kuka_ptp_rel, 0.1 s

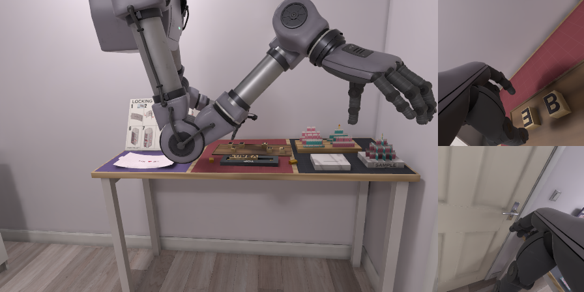R joints 5 0 128 -29 -88 43, 464 -352 354, 32 -3 -95, 60 -76 23, 96, tips 15 -12 123, 26 105 124, 5 106 125, -16 106 122, -40 102 103. L joints -11 33 76 -11 -82 86, 253 634 72, -32 11 -94, -5 -99 -10, 39, tips 15 -9 124, 24 -84 126, 5 -43 74, -11 -40 66, -27 -38 59. Torso joints 697. Base. Camera 178 -827 462, 0 96 -29, 100 -2 -6

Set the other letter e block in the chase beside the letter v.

L: PTP_REL {A1 0.04, A2 -0.10, A3 -0.15, A4 -0.10, A5 0.11, A6 0.02}
L: GRIP(39.3)
